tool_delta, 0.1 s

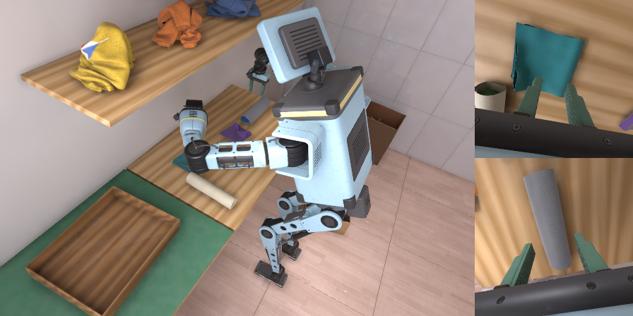R 207 986 1560, 0 100 0, -86 0 51, 59. L -101 1050 1156, 0 100 -2, 52 1 86, 34. Base. Camera 1149, 7 69 72, 99 -10 0

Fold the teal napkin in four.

R500500500 L500520523501500501497 B500500500
